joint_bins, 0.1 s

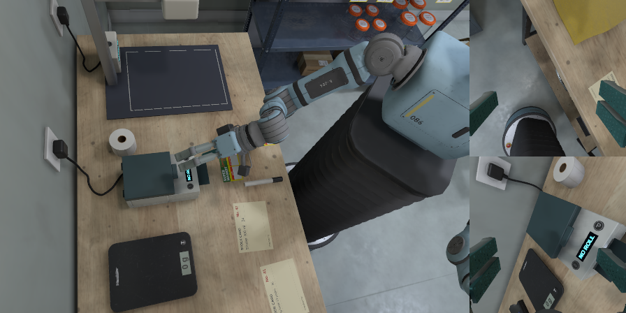R joints 25 31 112 -4 -98 108, 486 -462 1078, 55 -56 -62, -67 14 -73, 120. L joints 56 4 76 13 -114 -158, 565 206 1070, 30 -15 -94, 27 -93 24, 120. Torso joints 420. Camera 755 -302 1800, -43 -10 -90, -54 82 17

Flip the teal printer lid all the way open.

130 129 125 133 125 145 255 128 128 128 128 128 128 255 128
